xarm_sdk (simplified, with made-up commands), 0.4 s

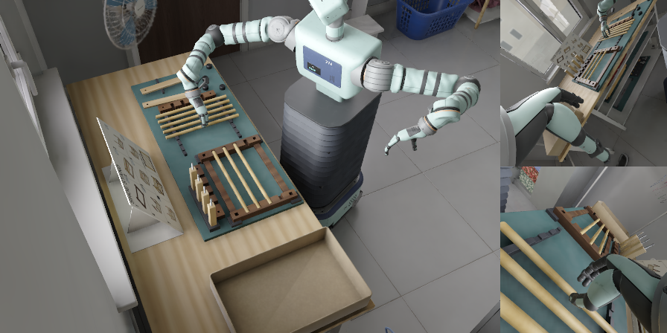R 511 -286 57, 0 0 -100, 38 93 0, 22, tips 13 22 104, 17 56 105, 4 57 105. L 298 463 281, 0 0 -100, -76 64 0, 81, tips 13 10 103, 18 -89 104, 3 -90 105. Base. Camera 1461 820 1489, -48 -43 -76, -67 74 1
right.set_servo_cartesian([510.8, -286.4, 57.2, 180.0, -0.3, 157.7])
right.set_gripper_position(235)
right.move_thumb(12.9, 21.5, 104.0)
right.move_index(17.3, 56.2, 104.9)
right.move_middle(3.6, 56.7, 104.9)
left.set_servo_cartesian([298.5, 463.0, 281.2, -179.8, 0.0, -130.1])
left.set_gripper_position(850)
left.move_thumb(12.7, 10.3, 103.3)
left.move_index(17.8, -89.0, 104.3)
left.move_middle(3.4, -89.5, 105.3)
base.move(0.0, 0.0, 0.0)

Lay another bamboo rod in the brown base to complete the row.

right.set_servo_cartesian([510.9, -286.9, 34.7, 180.1, 0.2, 157.7])
right.set_gripper_position(238)
right.move_thumb(13.0, 21.4, 104.1)
right.move_index(17.3, 56.9, 105.2)
right.move_middle(3.7, 57.1, 105.3)
left.set_servo_cartesian([298.7, 462.8, 281.2, -179.8, 0.0, -130.1])
